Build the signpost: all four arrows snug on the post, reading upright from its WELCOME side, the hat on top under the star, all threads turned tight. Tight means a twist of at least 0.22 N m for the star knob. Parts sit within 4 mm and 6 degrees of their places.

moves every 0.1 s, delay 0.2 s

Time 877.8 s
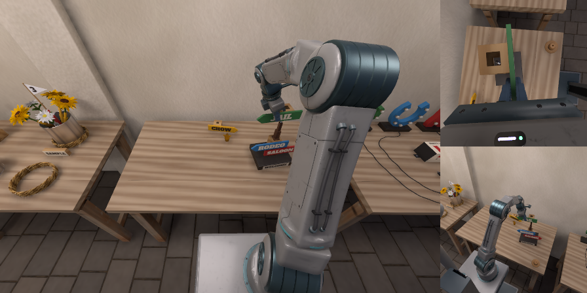C548 R560617396538592507518500402009e543528311

R502523505
R500533500
R499538500
R500536500
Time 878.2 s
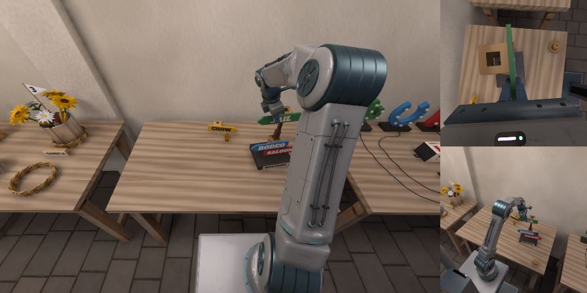C548 R561623399538592507518500402009e544530315

R500527500
R500517499
R500512500
R500507500
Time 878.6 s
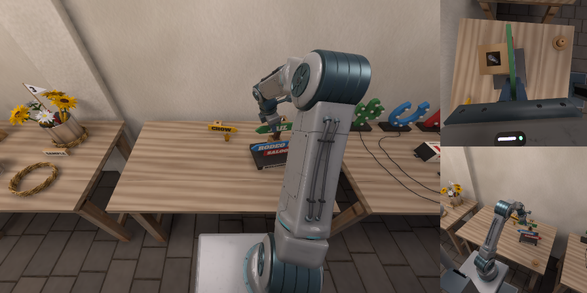C548 R561636399538592507518500402009e545534321

R500505500
hold
R500501500
hold
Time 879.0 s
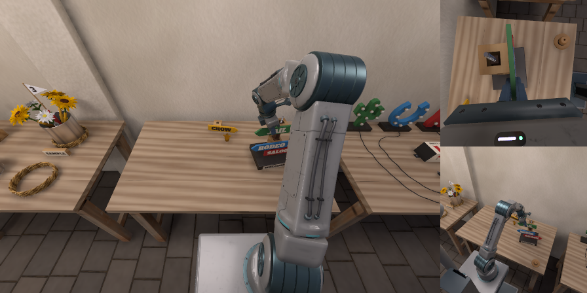C548 R561640399538592507518500402009e545535322

R500500500
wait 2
R500501499
R500503499
R500505499
R500505500
R500504500
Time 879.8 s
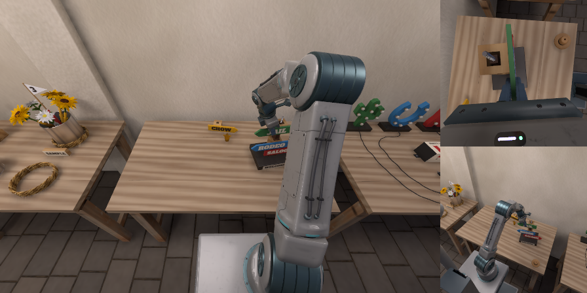C548 R561640399538592507518501402009e544536323

R500503500
R500503499
R500504499
hold
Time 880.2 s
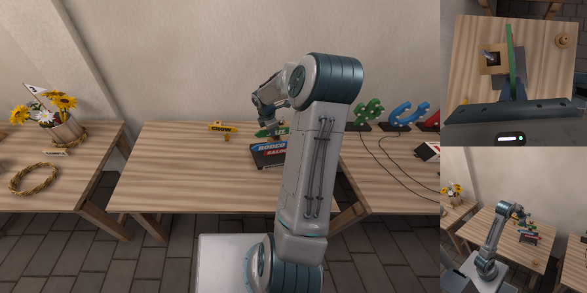C548 R561642399538592507518500402009e544536324

R500501500
hold
hold
R500507500
R500514500
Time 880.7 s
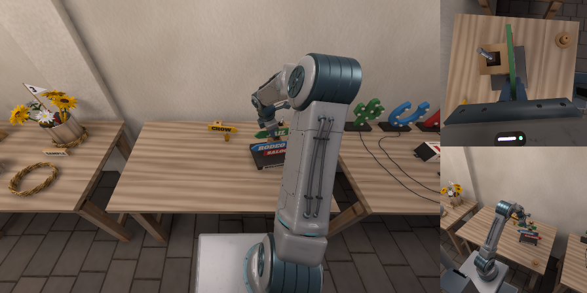C548 R561643398538592507518500402009e544537324

R500519500
R500518500
R500518500
R500516500
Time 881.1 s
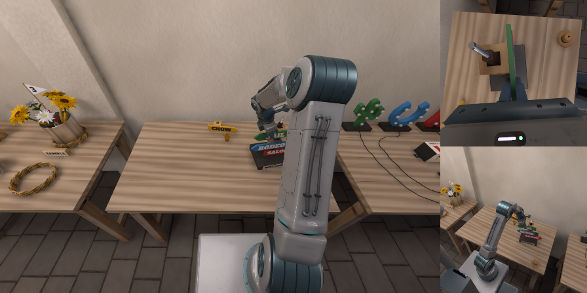C548 R561648398538592507518500402009e544538326

R500511500
R500504500500500500518
hold
hold
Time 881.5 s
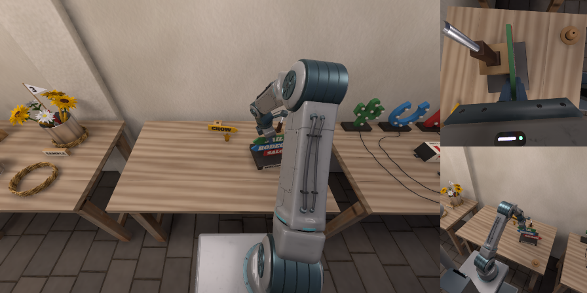C548 R561654398538592507518500402009e544541329

hold
R499498499
R495488499
R490476498501500501505
R485465500506504504500
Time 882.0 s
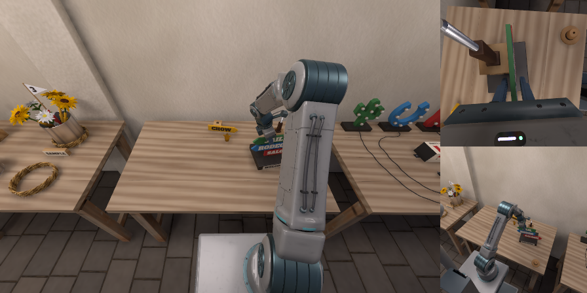C548 R561654398538592507518500402027e544541329

R484462501511510510504
R488474507518519518500
R495489512523527524503
R499500515523533527500
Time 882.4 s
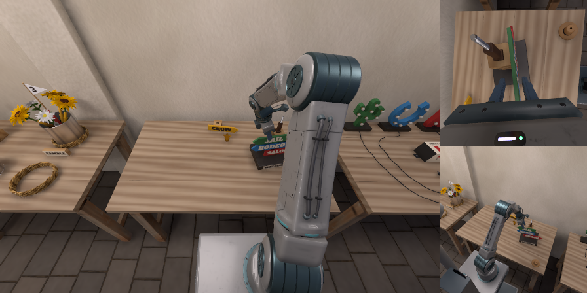C548 R556642398533594512512509401036e543535321

R501500516520536527500
R502499515514538524500
R503500514509538521500
R503501511505533515500
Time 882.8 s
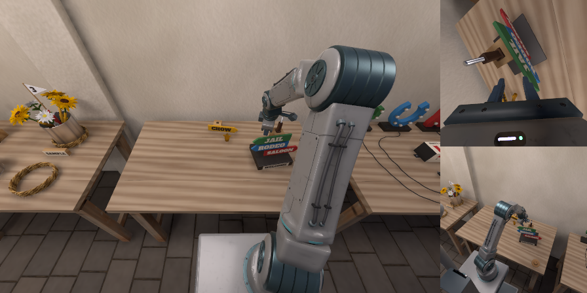C548 R554640404510594532463533413039e549531315

R502501508502524510500
R501500504501513505500
R501500501500505502500
hold
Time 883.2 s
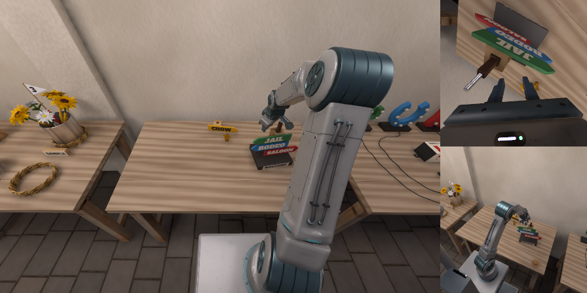C548 R555640408505593537423527443039e549532317

hold
hold
B504500505
B515500518
B531501537
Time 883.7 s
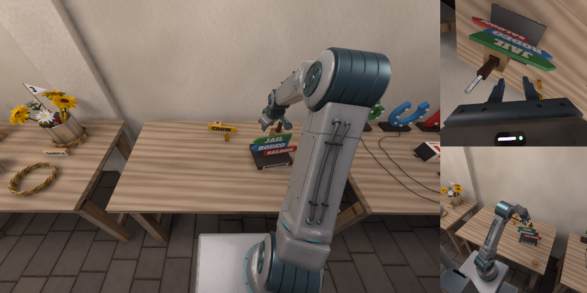C548 R555640409505593537420526446039e548532317

R498502502 B546502556
R497502502 B555503567
B558504568
B553503563
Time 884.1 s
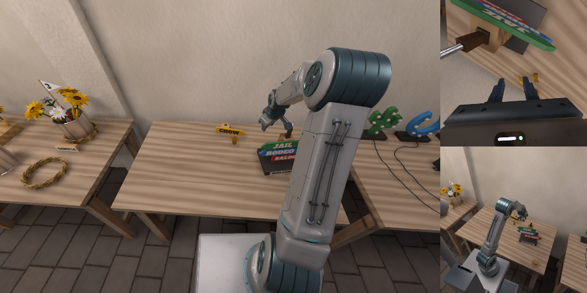C548 R555640409505593537420526446039e548532317

R500499500 B543502550
B527501531
R501498498
R503499498
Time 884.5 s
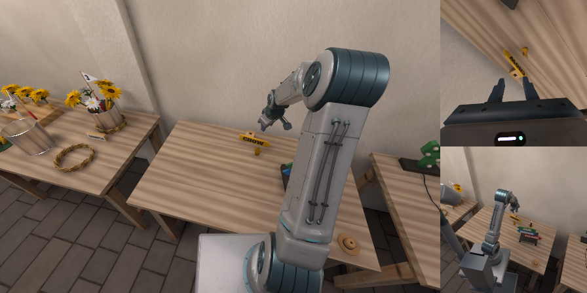C548 R555640408505593536420526446039e548532317

hold
hold
hold
hold
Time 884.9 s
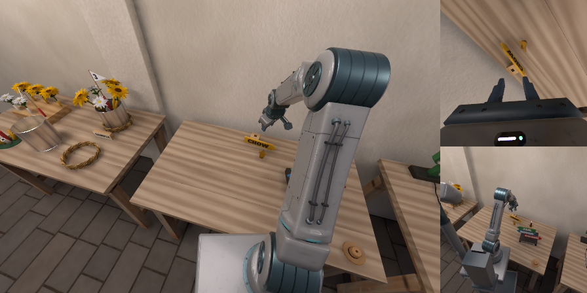C548 R556640409505593537420526446039e548532318

R501503502501509503500
R502507506502519507500
R503512510502530511500
R505513512503537514500
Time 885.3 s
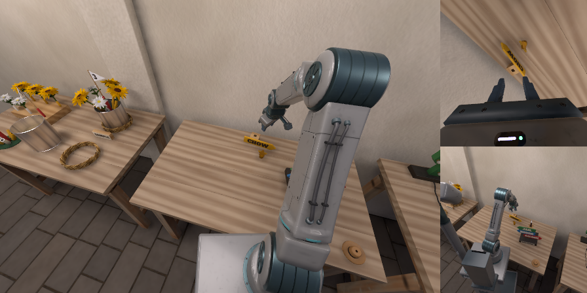C548 R556640409505593537417525449039e548532318

R505515513503541517500
R505516513503542518500
R504516513502542519500
R504515513502542519500
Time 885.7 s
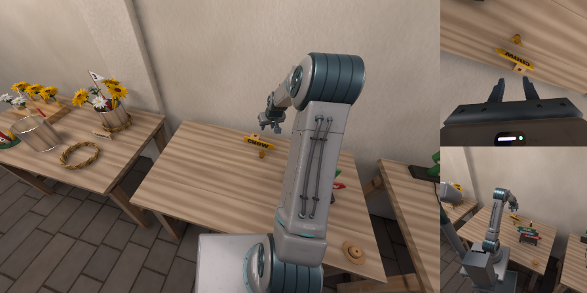C548 R557645413506593537401509494039e544536323

R504515513500541520500
R504515512499541521500
R503516512497541522500
R502516512495540523500
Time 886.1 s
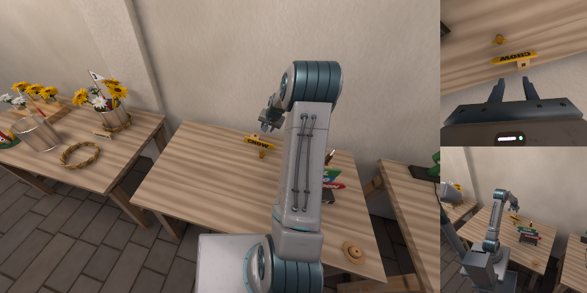C548 R559652418503593536415484550039e543542330

R502515511493539524500
R502515511490539526500
R501515510487538526500
R501516510485537526500
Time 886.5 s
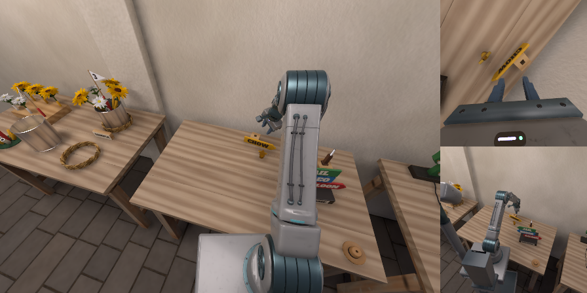C548 R560658423493595530463469588039e544550338

R500520509484535524500
R501526508484532521500
R500529506488521513500
R500526503494510506500
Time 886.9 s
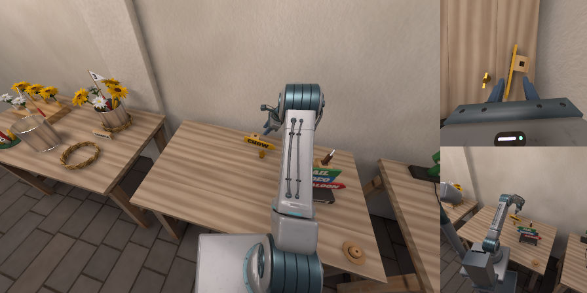C548 R560664427472594520522486597039e550563346

R500515500499503502500
hold
R500501500
hold
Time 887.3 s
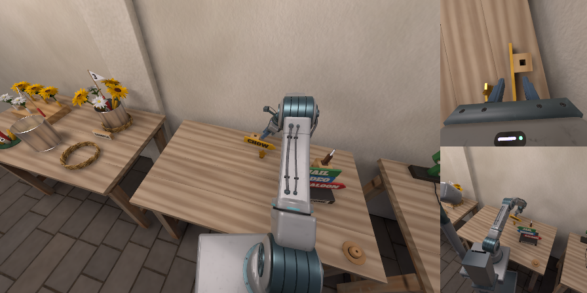C548 R560674429464592516541500591039e553574350

hold
R499511499
R498523499500500500497
R498534498
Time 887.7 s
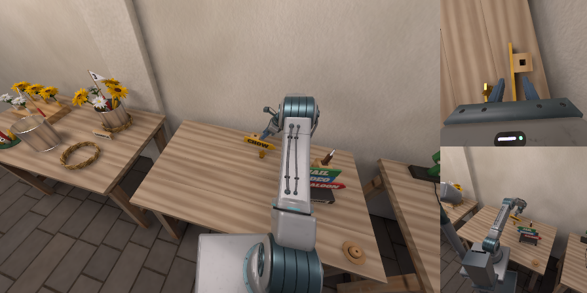C548 R560675429464592516541500591039e553574350

R498535499500499500497
R499533499
R499527500
R501517500
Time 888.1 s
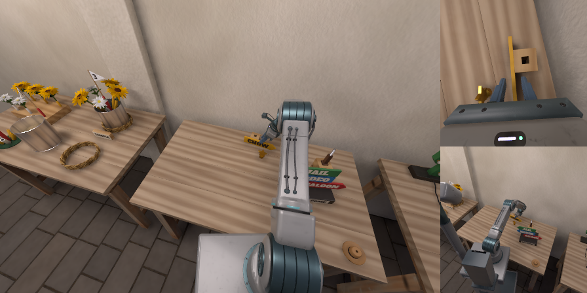C548 R559686428464592516541500591033e554580353

R501509499
R500504500
R500502500
R500500500
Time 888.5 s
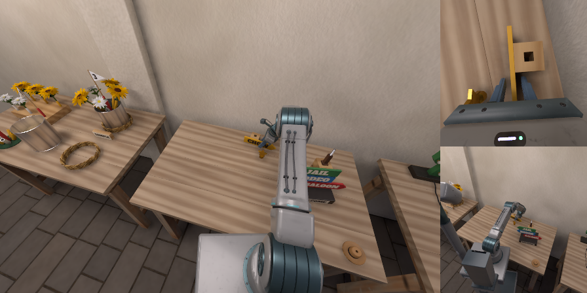C548 R559694428464592516541500591033e555586354

R500499500500500500467
R500499500
hold
hold
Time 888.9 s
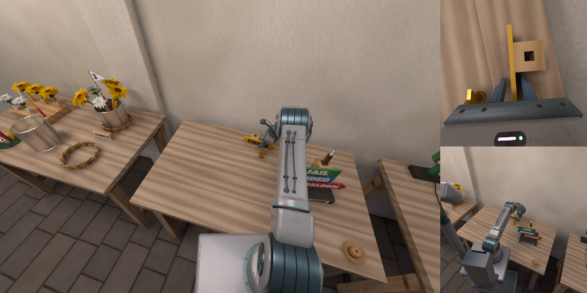C548 R559694428464592516541500591028e555586354

R500498500
R501488499
R503475496
R508462489500499500500
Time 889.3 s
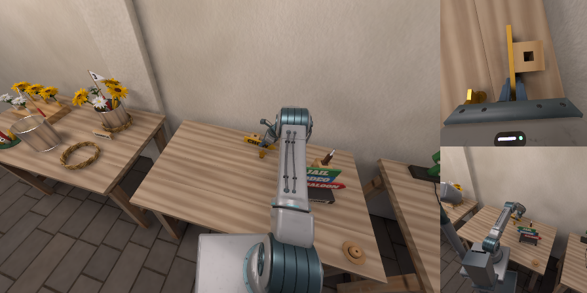C548 R559694428464592516541500591009e555586354

R514456482500498500500
R521456474500496500500
R524459469500496500500
R525461467500495500500
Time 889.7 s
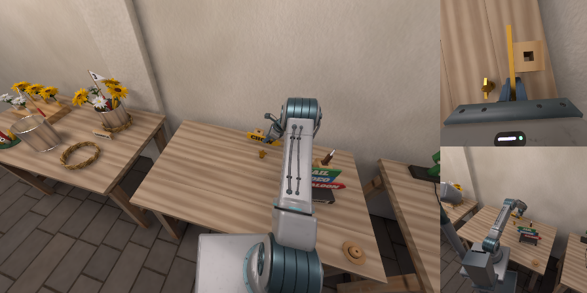C548 R563679423464592515539500592009e556575350

R525461466500495500500
R525461466499495500500
R526462466499496500500
R526462467499496500500
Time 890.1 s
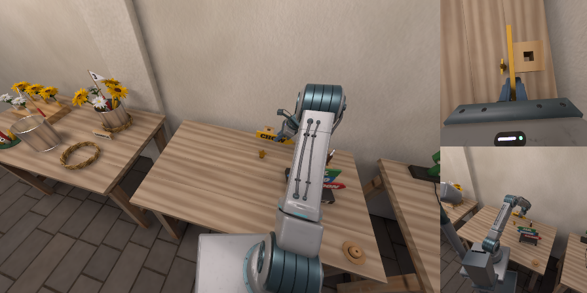C548 R573663410463592513533499594009e560560341

R526462466500495500500
R526461466500495500500
R525461466500495500500
R525461467499496500500
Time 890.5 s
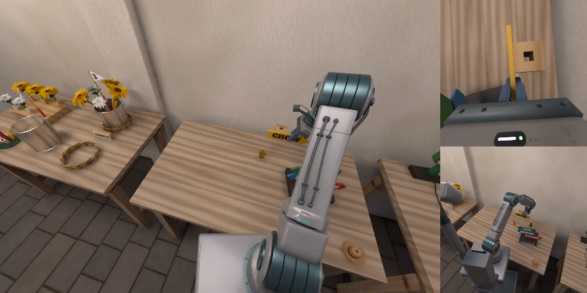C548 R583648397463592511527500596009e562548331

R526462466499496500500
R526462466500496500500
R526462466500495500500
R525462466500495500500
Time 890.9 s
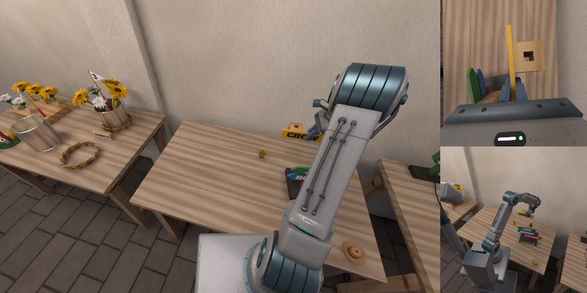C548 R594633383462592508521500598009e564539321

R526464466499496500500
R529470463499496501500
R531476460500496501500
R532486458500496500500
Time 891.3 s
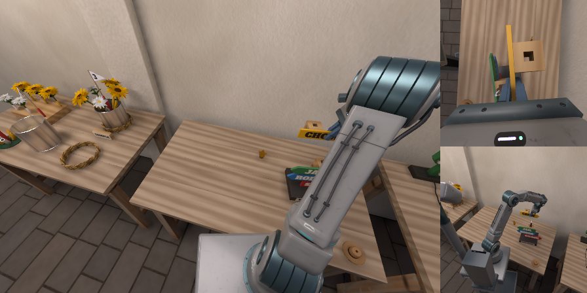C548 R604618369462592506515500599009e565533311

R531493458500497500500
R526500466
R520503475
R510507487
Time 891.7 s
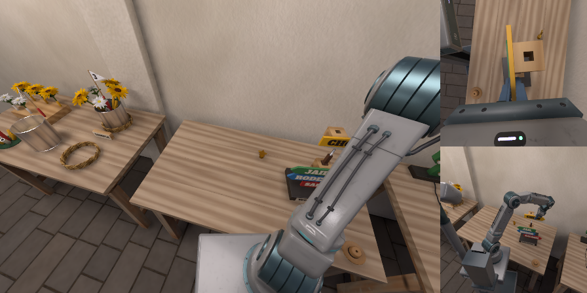C548 R616613353461592504510500599009e569531305

R503508495
R500508500
R500505501
hold
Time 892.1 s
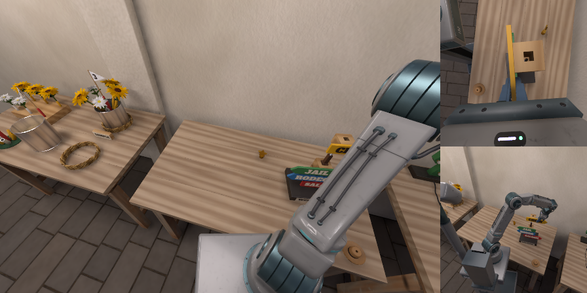C548 R620615348461592504510500599009e572532304

hold
R499500500
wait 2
R497501504500499500500
R495504506
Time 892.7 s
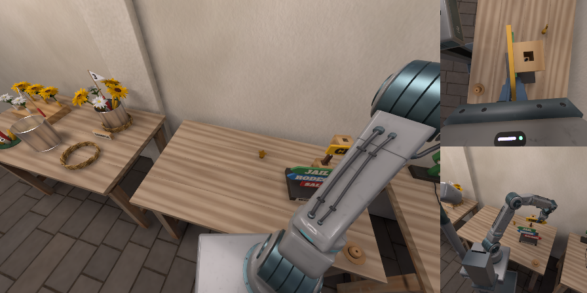C548 R620617348461592504510500599009e572532304

R495509506
R498514502
R500516500
R501515499
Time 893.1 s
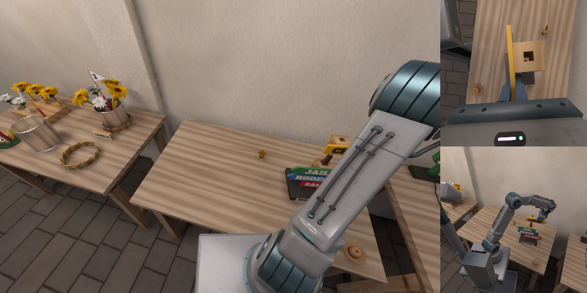C548 R619618350461592504509500600009e572532305

R500512500
R500510500
R500507500
R501505500
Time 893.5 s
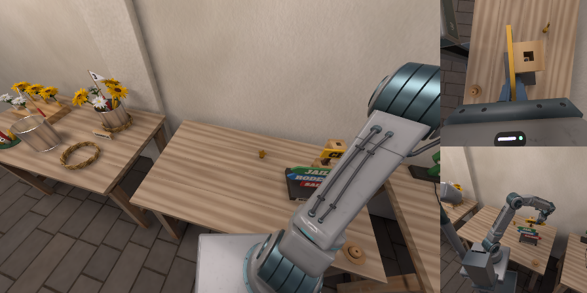C548 R619624350461592504509500600009e573534306

R500503500
hold
hold
hold
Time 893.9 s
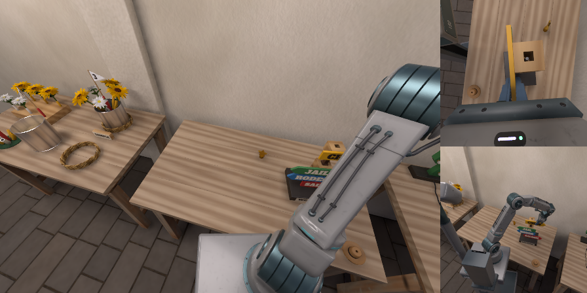C548 R619627350461592504509500600009e574534307

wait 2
R501501499
R501503499
R501504499
R500504499
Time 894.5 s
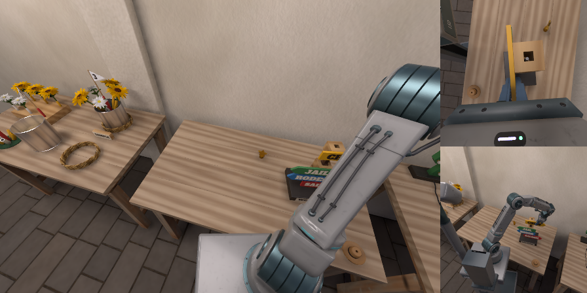C548 R619627350461592504509500600009e574534307

R500503500
R500503500
R500503500
R500504500
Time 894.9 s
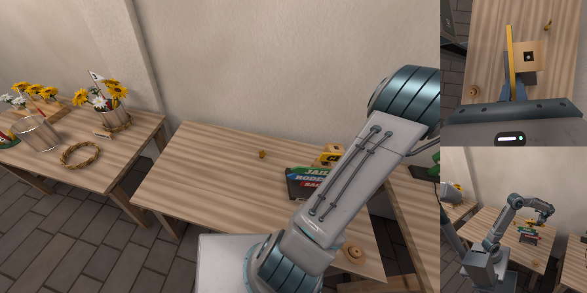C548 R619629350461592504510500600009e574535308

R500503500
hold
hold
hold
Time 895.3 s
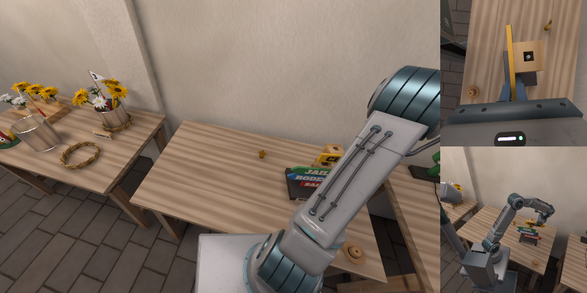C548 R619630350461592504509500600009e575535308

hold
hold
R501499499
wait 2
R501507499
R501514499
R501519499
R501520499
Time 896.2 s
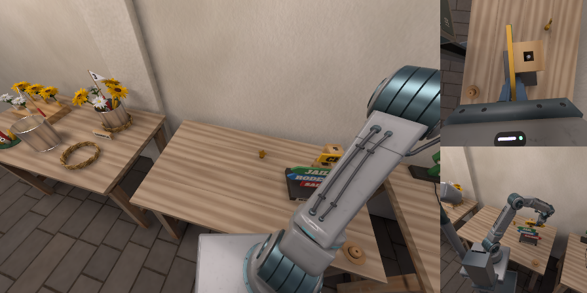C548 R619631350461592504509500600009e575536308

R501519499
R501517499
R501511499
R501505498500500499518
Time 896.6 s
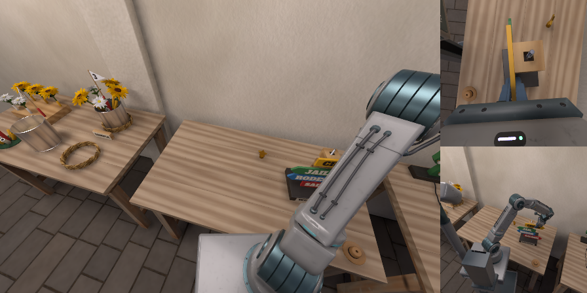C548 R619638350461592504510500600009e577538310

hold
R501500499
R500500501
R500499501
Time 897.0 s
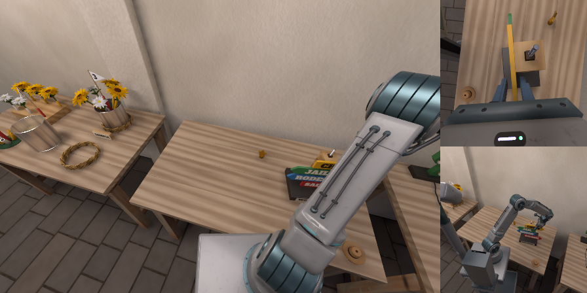C548 R619641349461592504510500600027e578539311

R504490500
R508478498500500500506
R513467494499504497500
R512464487498510493514
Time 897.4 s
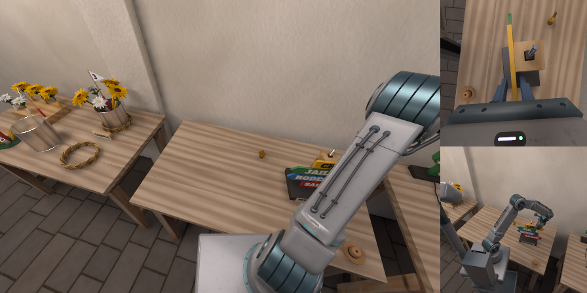C548 R620640350462592504510500600027e578539311

R504477476497521487500
R494495466497530482509
R488507461498536480500
R489510460500537480508
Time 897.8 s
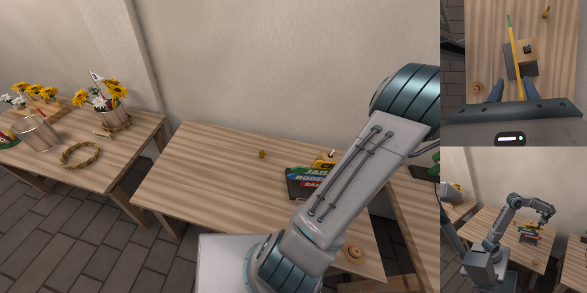C548 R624628345471596506523501597042e571532304

R492512458503538483500
R494514457506539485507
R496517456509540488500
R499521456511540491503
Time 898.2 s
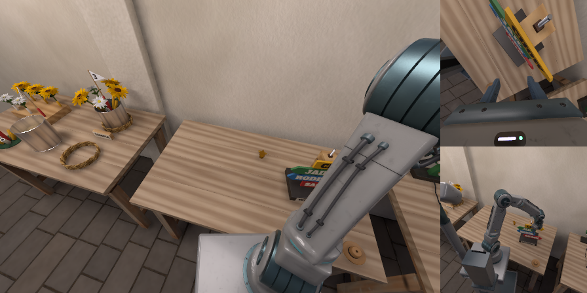C548 R620632329502599513567489574059e555521291

R504524456512539496500
R509526457512536500500
R513530459512534505500
R516533460511532509500
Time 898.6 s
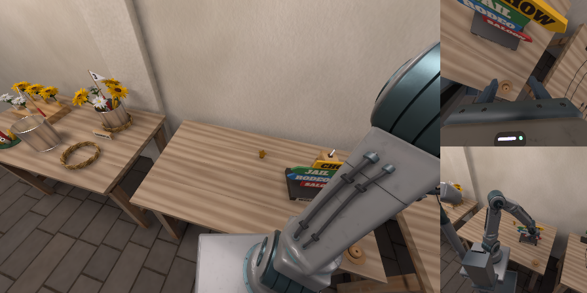C548 R619640311524595520593472525069e551518281

R518536462511531512500
R519536464511530513500
R517538468509527512500
R514540473507522510500
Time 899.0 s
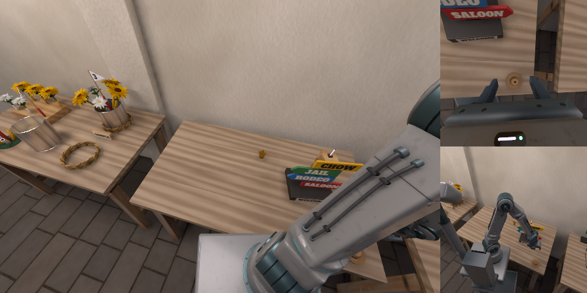C548 R625652295523594523596482478069e566522282

R508537483504514507500
R504530491502507503500
R501520498
R500513500500501500500
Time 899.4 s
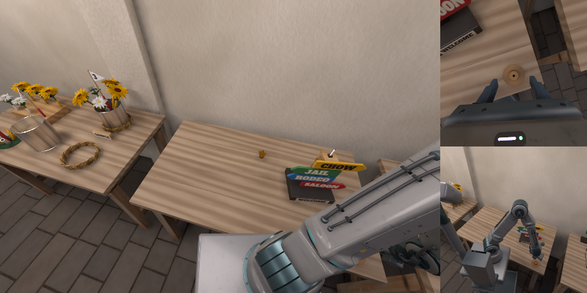C548 R630668285517595527585499448069e586532283

R500507500
R500504500
hold
hold
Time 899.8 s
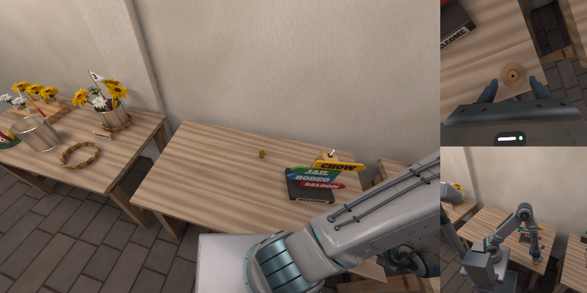C548 R631674284517595527584500446069e593537284

hold
R500511502500500500493
R500523505500500500490
R500534506
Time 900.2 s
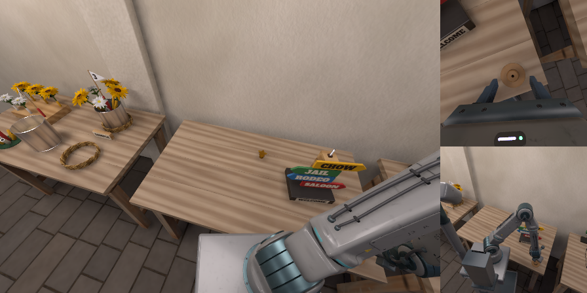C548 R631675284517595527584500446069e593537284

R500536505
R499534503
R500527501500500500497
R500518500
